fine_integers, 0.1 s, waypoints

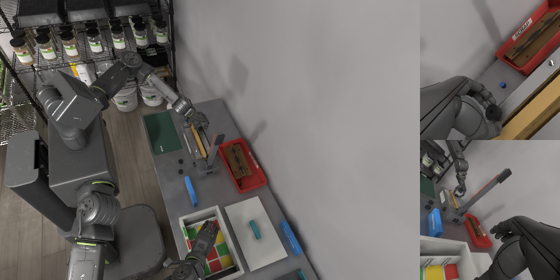R 365 -339 1042, 31 33 -89, 61 65 45, 81, tips 13 -11 103, 18 89 104, 3 89 105, -11 90 102, -24 88 86. L 549 210 934, -2 0 -100, -100 7 2, 27, tips 11 -22 104, 20 -61 105, 5 -61 105, -8 -34 55, -18 -33 48. Base. Camera 232 -575 1978, 26 54 -80, 93 -35 7
36493,-33894,104168,10613,27014,6404,8060,1299,-1065,10316,1820,8936,10408,312,8922,10540,-1084,9025,10213,-2356,8764,8588,54889,20993,93442,21298,-22922,-160,2678,1067,-2166,10357,1975,-6109,10509,512,-6099,10514,-845,-3380,5541,-1815,-3314,4819,0,0,0

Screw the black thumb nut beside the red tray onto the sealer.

36497,-33972,104179,10616,27016,6422,8060,1310,-1030,10357,1815,8942,10405,317,8942,10537,-1079,9045,10207,-2347,8784,8598,55087,20809,93375,29087,-11672,-32,3376,1511,-1429,10481,1959,-6260,10509,488,-6135,10521,-857,-3391,5462,-1747,-3320,4796,44,-45,8
